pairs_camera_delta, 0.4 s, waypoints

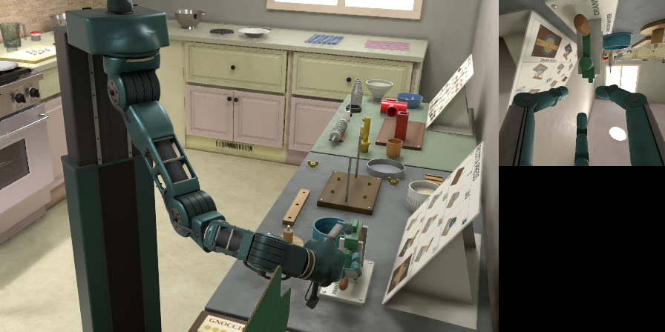R 208 174 1211, 55 -17 82, -64 -71 29, 50, tips 0 -33 152, 29 17 153, -29 17 152. Base. Camera 1658, 2 -92 -40

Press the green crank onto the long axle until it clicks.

position x=-1 y=-11 z=-8 rotation rx=-0.1 ry=-0.6 rz=-0.3 grip=+1 thumb thumb_x=+0 thumb_y=-1 thumb_z=+1 index index_x=+0 index_y=+0 index_z=+0 middle middle_x=-1 middle_y=+1 middle_z=+1 | base forward=+0 left=+0 turn_left=+0.0
